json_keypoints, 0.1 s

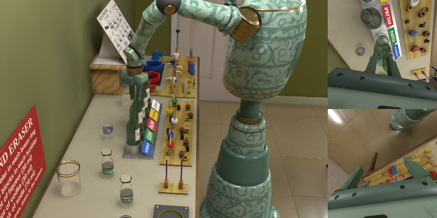R 255 -417 293, -1 1 -100, 0 100 1, 110. L 427 389 208, -1 0 -100, -98 20 1, 25. Base. Camera -300 1708 1011, 36 -79 -50, -91 -41 1
{"right": {"points": [256.5, -417.7, 413.0, 255.8, -482.1, 292.6, 255.1, -352.1, 293.3]}, "left": {"points": [427.8, 388.8, 328.1, 404.9, 393.7, 208.3, 449.0, 384.9, 208.0]}, "base": [0.0, 0.0, 0.000]}

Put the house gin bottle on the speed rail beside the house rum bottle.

{"right": {"points": [256.6, -417.6, 413.1, 255.8, -482.0, 292.8, 255.2, -352.0, 293.4]}, "left": {"points": [428.3, 389.6, 307.9, 410.5, 393.3, 188.0, 444.7, 386.5, 187.8]}, "base": [0.0, -0.1, 0.000]}
